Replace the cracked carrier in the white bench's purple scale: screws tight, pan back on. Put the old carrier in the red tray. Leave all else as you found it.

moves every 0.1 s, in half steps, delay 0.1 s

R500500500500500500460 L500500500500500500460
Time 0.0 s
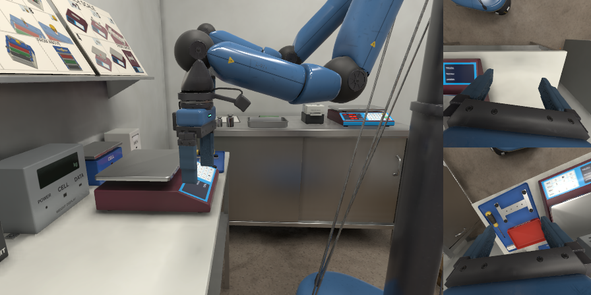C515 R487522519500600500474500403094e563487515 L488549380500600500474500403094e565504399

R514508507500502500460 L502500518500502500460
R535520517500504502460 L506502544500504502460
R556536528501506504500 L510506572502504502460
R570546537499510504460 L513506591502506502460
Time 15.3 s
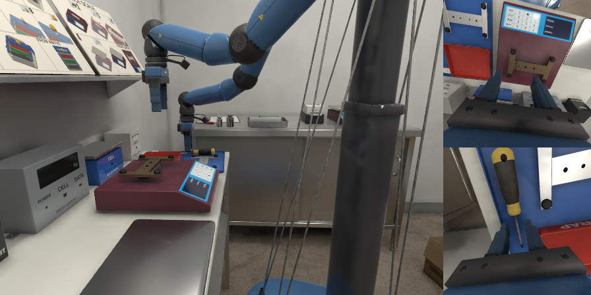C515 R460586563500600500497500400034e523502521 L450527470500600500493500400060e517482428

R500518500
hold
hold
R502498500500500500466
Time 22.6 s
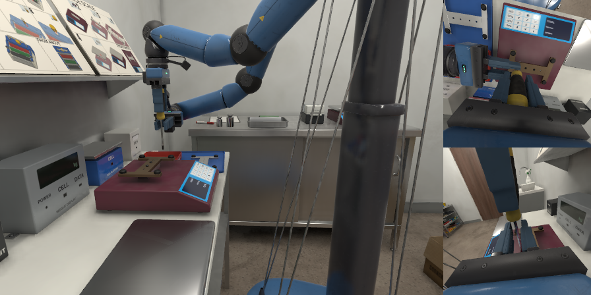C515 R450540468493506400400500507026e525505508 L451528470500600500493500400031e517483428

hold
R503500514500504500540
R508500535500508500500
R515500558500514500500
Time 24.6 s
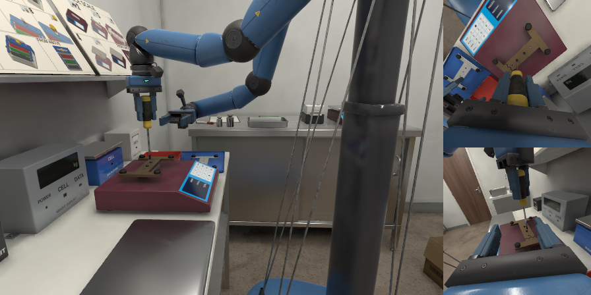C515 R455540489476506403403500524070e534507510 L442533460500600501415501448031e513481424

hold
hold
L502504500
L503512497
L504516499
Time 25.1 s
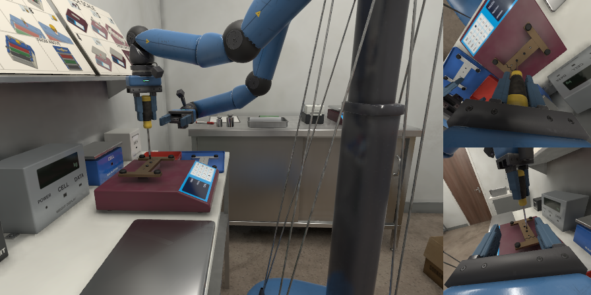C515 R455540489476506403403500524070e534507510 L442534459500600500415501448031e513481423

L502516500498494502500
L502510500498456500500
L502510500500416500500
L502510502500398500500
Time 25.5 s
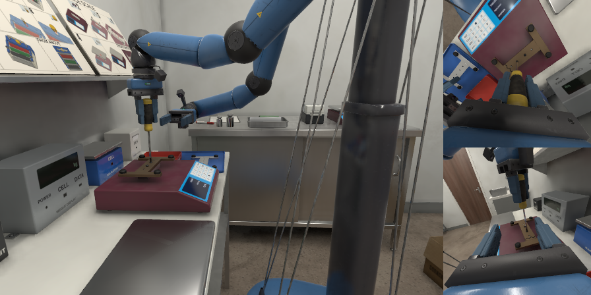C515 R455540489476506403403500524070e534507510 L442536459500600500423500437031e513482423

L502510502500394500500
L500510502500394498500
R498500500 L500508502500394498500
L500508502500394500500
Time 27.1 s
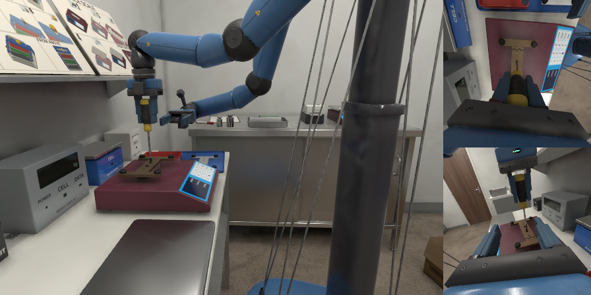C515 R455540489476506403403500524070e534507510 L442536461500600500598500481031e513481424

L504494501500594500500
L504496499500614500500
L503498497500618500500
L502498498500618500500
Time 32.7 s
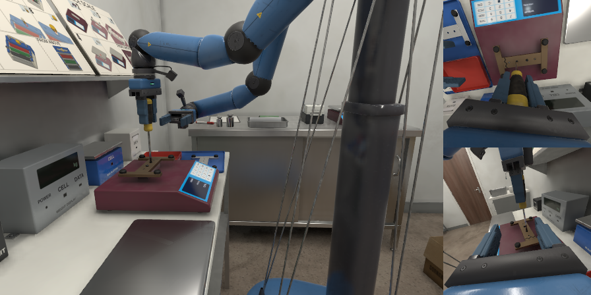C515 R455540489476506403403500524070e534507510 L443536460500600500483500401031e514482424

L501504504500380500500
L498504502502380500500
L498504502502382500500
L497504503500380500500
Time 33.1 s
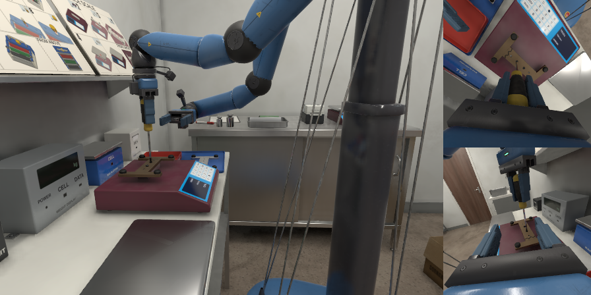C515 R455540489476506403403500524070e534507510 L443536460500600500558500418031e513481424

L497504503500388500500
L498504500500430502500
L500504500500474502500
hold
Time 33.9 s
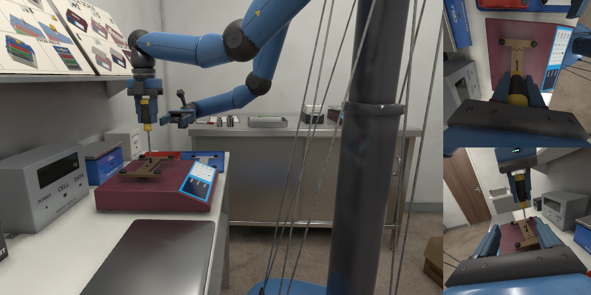C515 R455540489476506403403500524070e534507510 L442536461500600500598500481031e513481424

L504494499500594500500
L506498499500614500500
L503500497500618500500
L502498498500618500500
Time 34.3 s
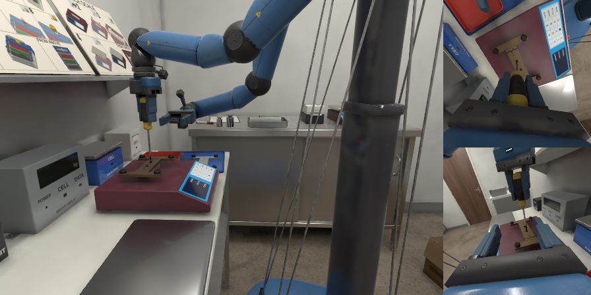C515 R455540489476506403403500524070e534507510 L443535460500600500570500429031e514482424

L502498498500616500500
L501498496500618500500
L501500496500618500500
L501500496500618500500
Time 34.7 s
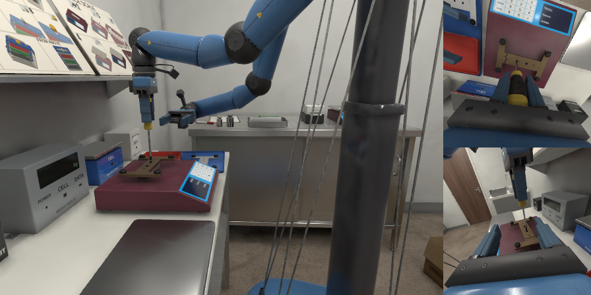C515 R455540489476506403403500524070e534507510 L443534460500600500488500401031e514482423

L499498496500618500500
L497498497500618500500
L498500498500618500500
L498500498500618500500
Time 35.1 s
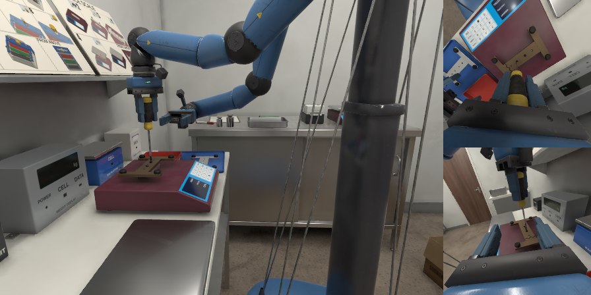C515 R455540489476506403403500524070e534507510 L442534459500600500415500447031e514482423

L498500498500608500500
L498506500500568502500
L500510500500516502500
L502510500500454500500
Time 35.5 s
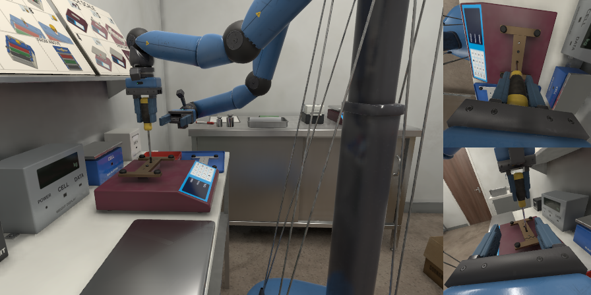C515 R455540489476506403403500524070e534507510 L442535459500600500402500518031e513482423

L502510502500406500500
L502510502500384500500
L502510502500380500500
L502510502500380500500
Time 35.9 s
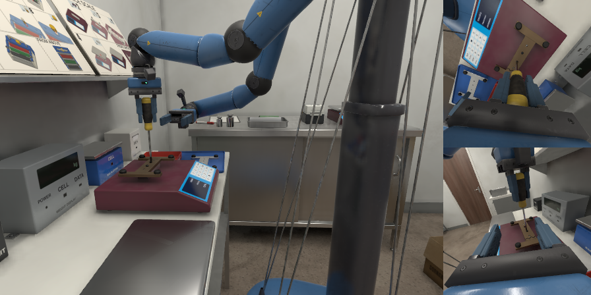C515 R455540489476506403403500524070e534507510 L443535459500600500407500463031e513482423

L502510502500380500500
L500510502500378500500
L500510502500378500500
L498510502498380500500
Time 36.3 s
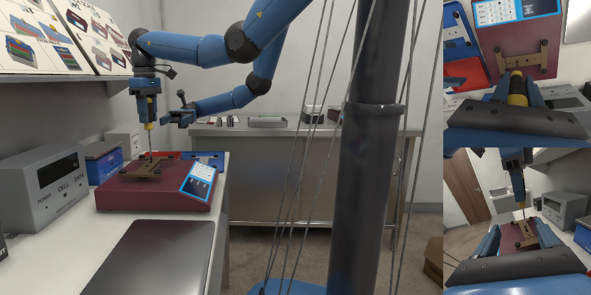C515 R455540489476506403403500524070e534507510 L443535460501600500472500404031e513482423

L498510502498380500500
L498510500498380500500
L498510500500380502500
L498510498500380502500
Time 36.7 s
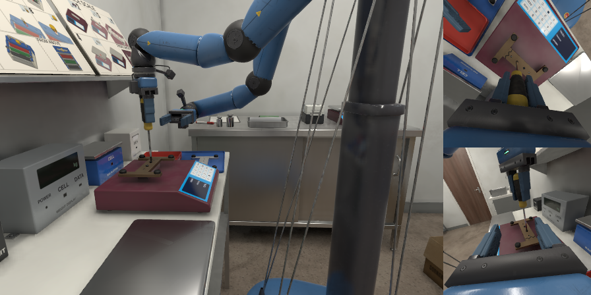C515 R455540489476506403403500524070e534507510 L443535461501600500557500418031e513481424

L498510498498388500500
L498504498498428500500
L500498498498482500500
L502496500498544500500
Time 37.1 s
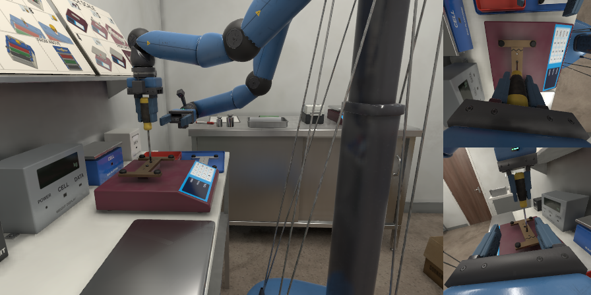C515 R455540489476506403403500524070e534507510 L442535461500600501598500478031e513481424

L504494499500592500500
L506496499500612500500
L505498497500618500500
L503500497500618500500
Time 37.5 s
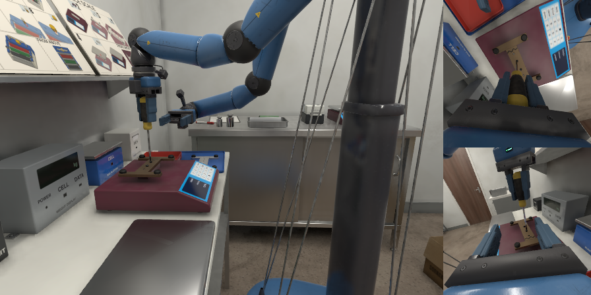C515 R455540489476506403403500524070e534507510 L443534460500600500562500422031e514482424

L502500498500618500500
L499498496500618500500
L499498496500618500500
L499500496500618500500
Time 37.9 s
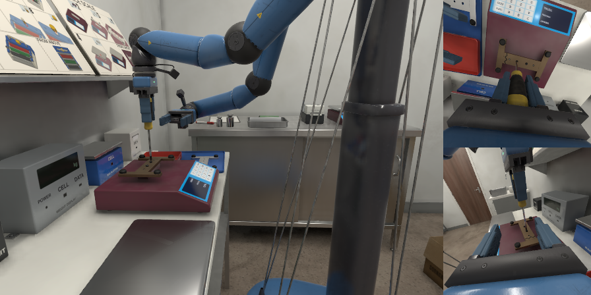C515 R455540489476506403403500524070e534507510 L443534460500600500477500403031e514482423

L499500496500618500500
L499498496500618500500
L498498498500618500500
L498498498500618500500
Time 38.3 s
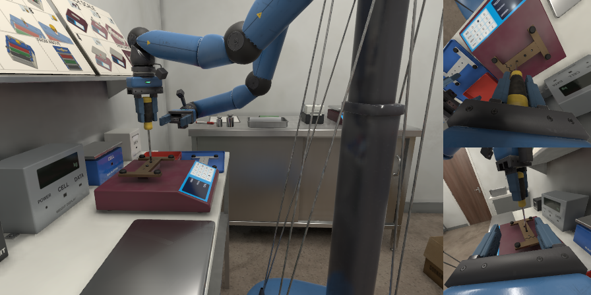C515 R455540489476506403403500524070e534507510 L442534459500600500415500448031e514482423

L498500498500610500500
L498506500500566502500
L500512500500514502500
L502510500500454500500
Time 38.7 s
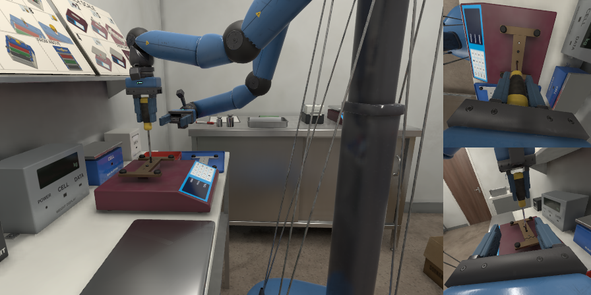C515 R455540489476506403403500524070e534507510 L442535459500600501402500518031e513482423

L504506499498406498500
L504504499498386498500
L504504499500382498500
L504504501500380498500
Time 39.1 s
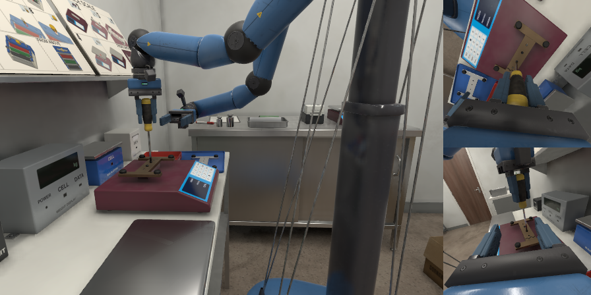C515 R455540489476506403403500524070e534507510 L442536459500600500412500452031e514482423

L504504501500380500500
L505504503500380500500
L503504503500380498500
L501504504500382498500
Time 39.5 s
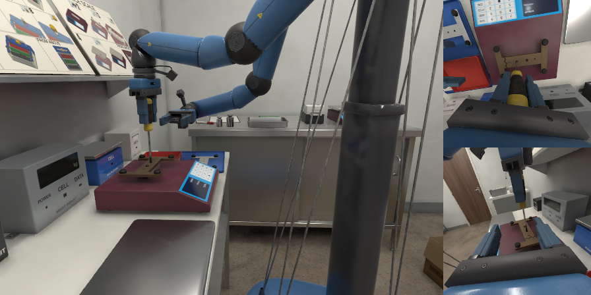C515 R455540489476506403403500524070e534507510 L443536460499600500472500404031e514482423

L500504502500380500500
L498504502500380500500
L498504502500380500500
L498504502500382500500
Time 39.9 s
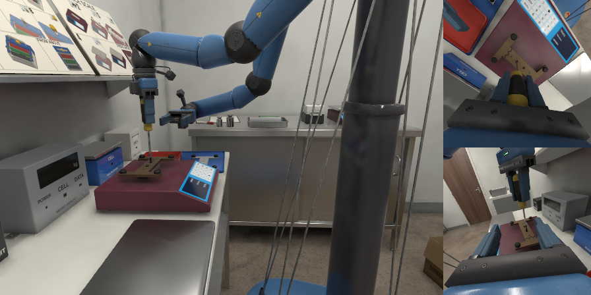C515 R455540489476506403403500524070e534507510 L443535460500600500558500419031e513482424

L496504501500390500500
L498504500500430500500
L500504500500474502500
hold
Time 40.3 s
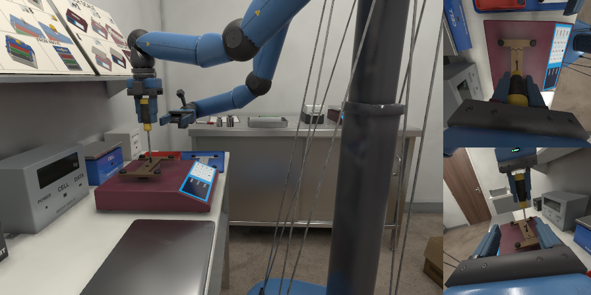C515 R455540489476506403403500524070e534507510 L442535461501600500598499479031e513481424

hold
L500498500
L500492500500508500500
L500490500500550500500
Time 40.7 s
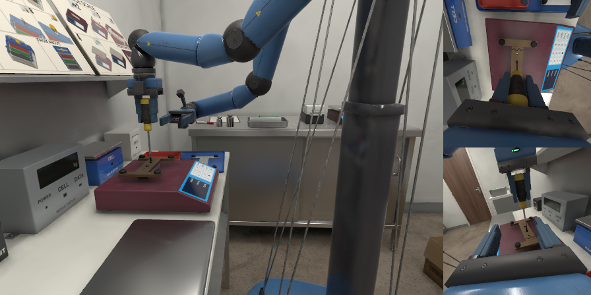C515 R455540489476506403403500524070e534507510 L442535461500600500598500481031e513481424

L502494500500594500500
L506498499500614500500
L503498497500618500500
L503498497500616500500
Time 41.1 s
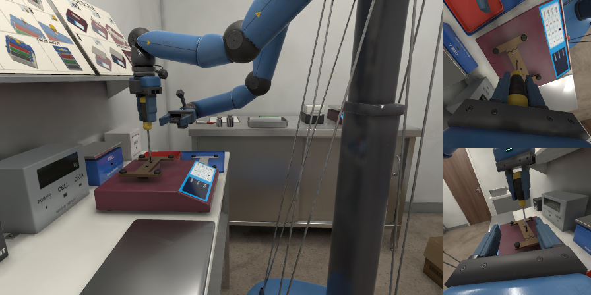C515 R455540489476506403403500524070e534507510 L443534460500600500562500421031e514482424

L501500496500618500500
L501500496500618500500
L499498496500618500500
L499498496500618500500
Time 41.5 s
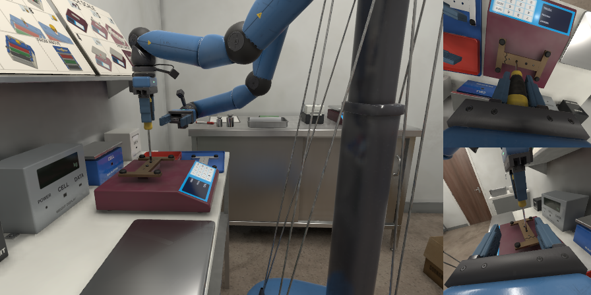C515 R455540489476506403403500524070e534507510 L443534460500600500488500401031e514482423

L499500496500618500500
L500500498500618500500
L498498498500618500500
L498498498500616500500
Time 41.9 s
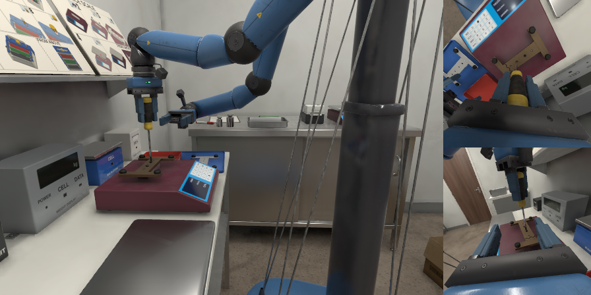C515 R455540489476506403403500524070e534507510 L443534459500600500415500448031e514482423

L498500498500608500500
L498506498500568502500
L500512500500516502500
L502510500500454500500
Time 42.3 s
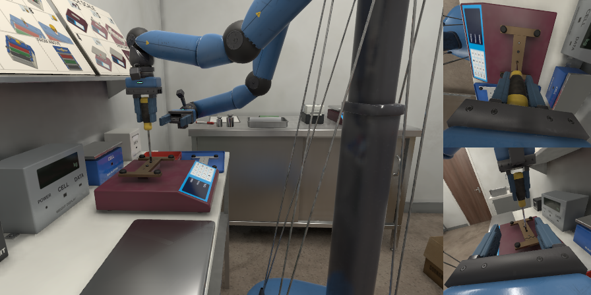C515 R455540489476506403403500524070e534507510 L442535459500600500402500518031e513482423

L504510501500406500500
L502510502500384500500
L502510502500380500500
L500510502500380500500
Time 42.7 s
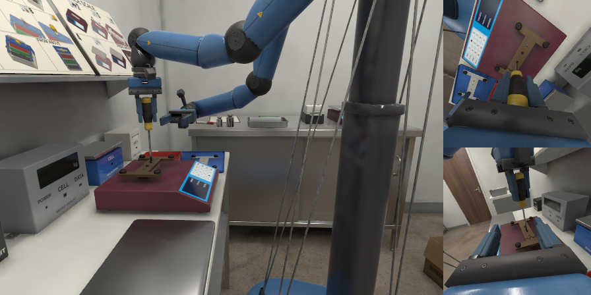C515 R455540489476506403403500524070e534507510 L443535459500600500407500462031e513482423

L500510502500380500500
L500510502500380502500
L500512502500380502500
L498510502500378500500
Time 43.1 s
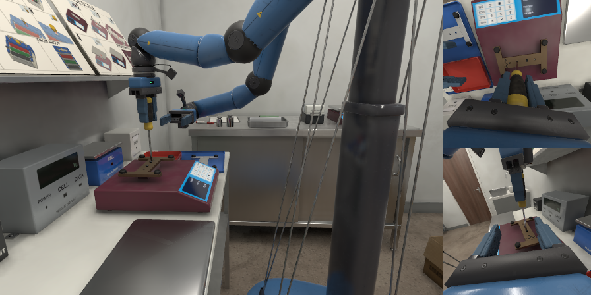C515 R455540489476506403403500524070e534507510 L443535460500600500471500404031e514482423

L498510502498380500500
L498512500498380500500
L498512500498378500500
L498512498498378500500
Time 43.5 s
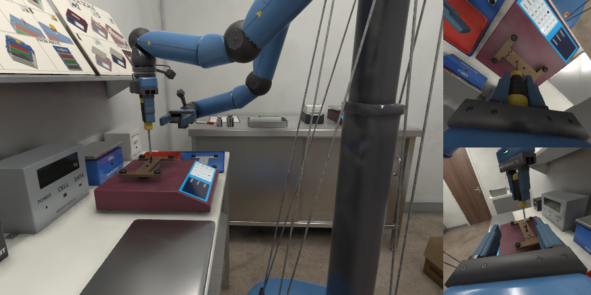C515 R455540489476506403403500524070e534507510 L443535461500600500557500418031e513481424

L498510498498388500500
L497504497498430500500
L500498498498482500500
L502496498500544500500
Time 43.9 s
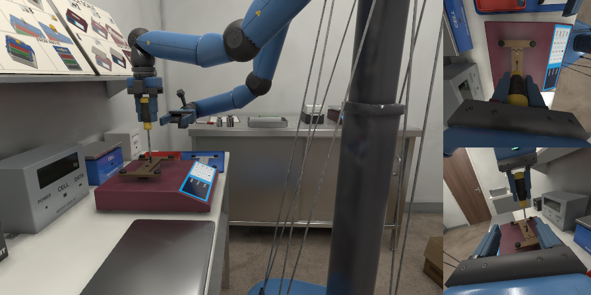C515 R455540489476506403403500524070e534507510 L442535461500600500598500478031e513481424

L504496499500592500500
L506496499500612500500
L506496499500618500500
L503498497500618500500
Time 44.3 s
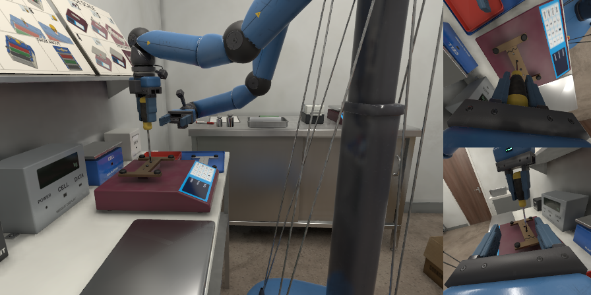C515 R455540489476506403403500524070e534507510 L442534460500600500571500429031e513482424

L501500496500618500500
L499500496500618500500
L499500496500618500500
L499500496500618500500
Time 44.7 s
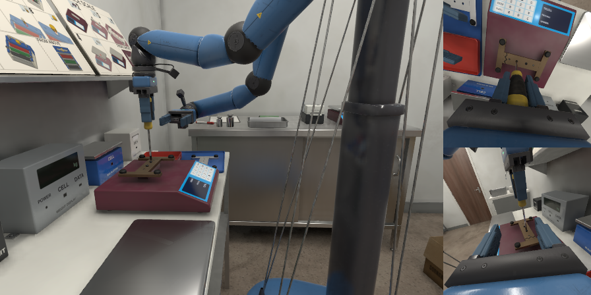C515 R455540489476506403403500524070e534507510 L443534460500600500488500401031e514482423

L499498496500618500500
L500498498500618500500
L500498498500618500500
L498500498500618500500
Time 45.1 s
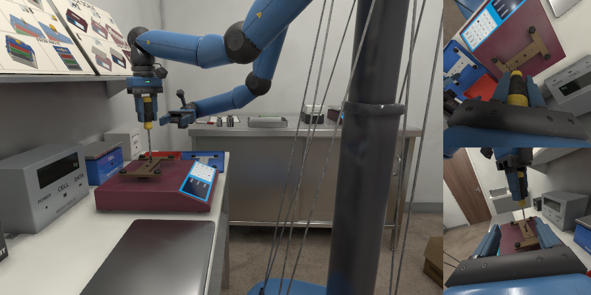C515 R455540489476506403403500524070e534507510 L443534459500600500410500457031e513482423

L496500499500610502500
L498506498500568502500
L500512500500514500500
L504510499500454500500
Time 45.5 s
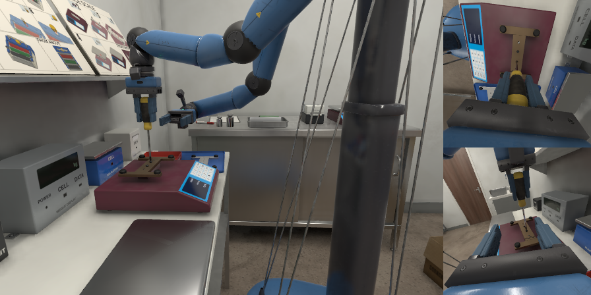C515 R455540489476506403403500524070e534507510 L442535459500600500402500518031e513482423

L503506497498406500500
L504506499498384498500
L504506499500380498500
L504506501500380498500
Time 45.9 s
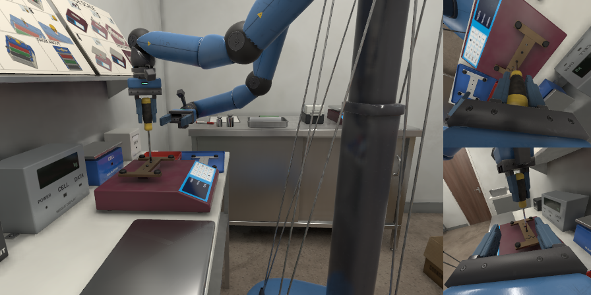C515 R455540489476506403403500524070e534507510 L442535459499600501407500462031e514482423

L504506501500380498500
L504506501500380498500
L502506502500380498500
L501506504500380498500
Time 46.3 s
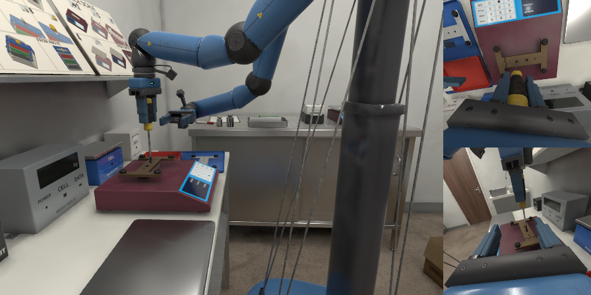C515 R455540489476506403403500524070e534507510 L443535459500600500472500404031e514482423

L501506504500380500500
L500506502500380500500
L498506502500380500500
L497506503500380500500
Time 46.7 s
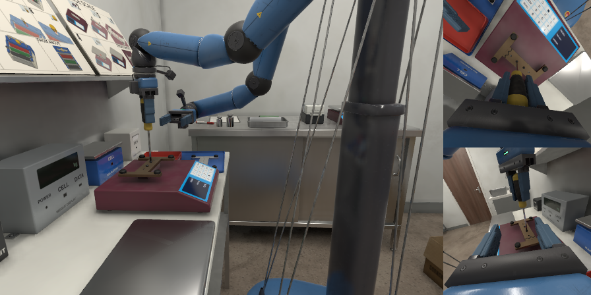C515 R455540489476506403403500524070e534507510 L443535460500600500557500418031e514482424

L496506501500388500500
L498506500500428500500
hold
L500506500500494502500
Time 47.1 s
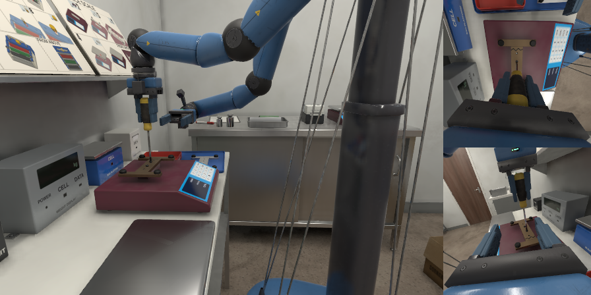C515 R455540489476506403403500524070e534507510 L442535461501600500598499478031e513481424

hold
hold
L500498500
L500492500500508500500
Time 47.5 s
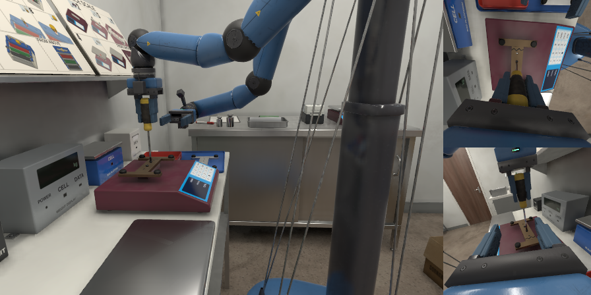C515 R455540489476506403403500524070e534507510 L442535460500600500598500481031e513481424

L500490500500550500500
L504494499500594500500
L505498497500612500500
L503498497500616500500
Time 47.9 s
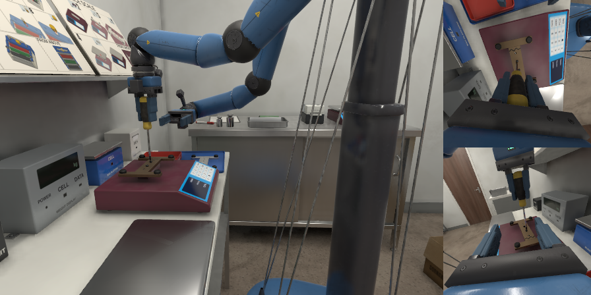C515 R455540489476506403403500524070e534507510 L442534460500600500584500446031e513481424

L503498497500618500500
L502500498500618500500
L501500496500618500500
L501498496500618500500
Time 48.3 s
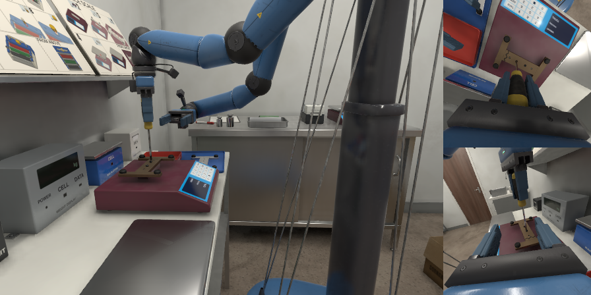C515 R455540489476506403403500524070e534507510 L443534460500600500499500400031e514482423

L499498496500618500500
L499500496500618500500
L500500498500616500500
L498498498500616500500
